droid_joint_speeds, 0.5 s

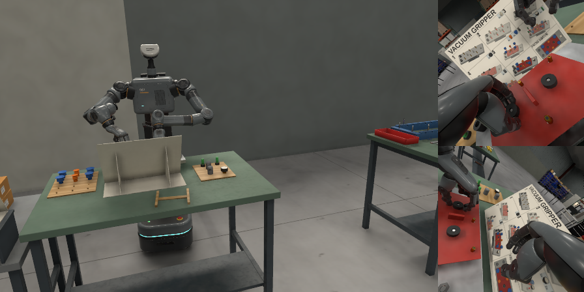R joints 44 43 -30 90 74 -72 -24, 652 -153 182, 1 0 -100, 51 86 1, 31, tips 17 23 123, 26 71 125, 6 71 124, -13 40 67. L joints 38 36 -63 116 13 -89 81, 521 30 103, 0 -1 -100, -100 -9 0, 30, tips 17 -24 124, 26 -70 124, 6 -70 125, -13 -41 67. Torso joints 706. Base. Camera 2417 166 692, -95 12 -29, 13 99 -4

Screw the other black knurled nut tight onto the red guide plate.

[0.00, -0.01, 0.00, 0.00, -0.01, 0.00, 0.01, 0.67, 0.000, 0.000, 0.000, 0.000, 0.000, 0.000, 0.000, 0.000, 0.000, 0.000, 0.000, 0.000, 0.00, 0.00, 0.00, 0.00, 0.00, 0.00, 0.00, 0.69, 0.000, 0.000, 0.000, 0.000, 0.000, 0.000, 0.000, 0.000, 0.000, 0.000, 0.000, 0.000, 0.000, 0.000, 0.000, 0.000]
